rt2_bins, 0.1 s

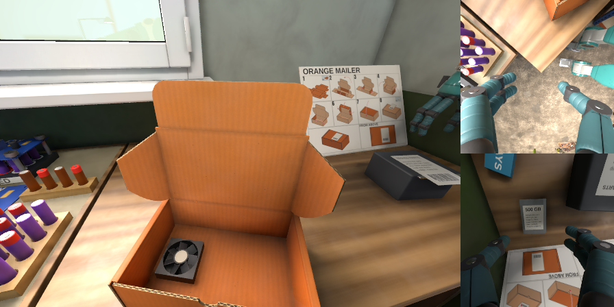R 81 -809 120, 3 0 -100, 60 80 2, 89, tips 0 -54 146, 12 53 147, -12 53 147. L 355 101 142, 6 -11 -99, -99 -11 -4, 67, tips 0 43 145, 12 -42 146, -12 -41 146. Base. Head -46 30. Camera 169 -65 309, 60 -62 -50, -72 -70 0

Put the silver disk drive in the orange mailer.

0 126 127 118 128 128 128 74 128 128 128 128 128 128 128 128 128 128 128 128 128 128 128 118 128 128 128 128 128 128 128 128 128 128 128 128 128 128
